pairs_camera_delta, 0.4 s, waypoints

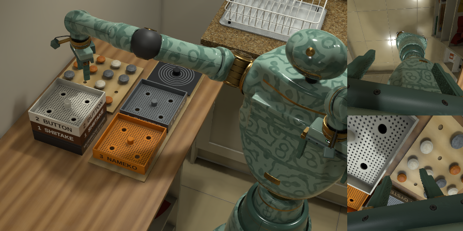R -317 -155 1768, -5 71 70, -45 -64 62, 54. L 368 123 1243, -5 70 71, -78 -47 41, 110. Base. Camera 1327, 5 -71 -71

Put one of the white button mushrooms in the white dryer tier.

R: position x=+6 y=+49 z=+94 rotation rx=+0.9 ry=-8.8 rz=-8.3 | L: position x=+0 y=+0 z=+0 | base forward=+0 left=+0 turn_left=+0.0
